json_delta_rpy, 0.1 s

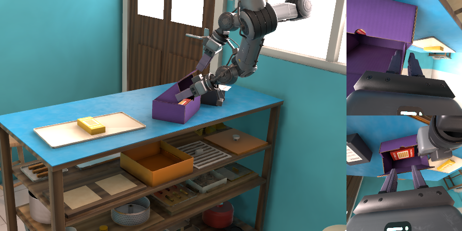R 184 -40 223, 45 6 -89, -14 99 0, 40. L 221 59 114, 84 11 -53, -13 99 1, 24. Base. Camera -515 1478 622, 45 -83 -35, -87 -49 5

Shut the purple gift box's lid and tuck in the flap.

{"left": {"position": {"x": -5.7, "y": 9.2, "z": 11.5}, "rotation": {"roll": 1.2, "pitch": 4.1, "yaw": -1.9}}}
